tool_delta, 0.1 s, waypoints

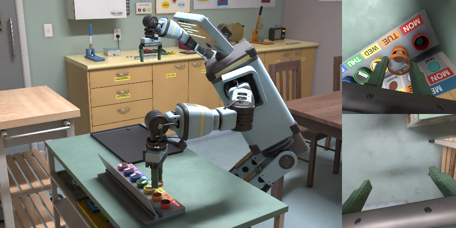R -116 367 2275, -1 100 0, -80 -1 -60, 110. L -47 610 1211, 0 100 -1, -23 -1 -97, 41. Base. Camera 702, 0 29 96, 100 0 0

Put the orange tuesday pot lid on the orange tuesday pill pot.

R500500500 L499500537500500500494 B500500500
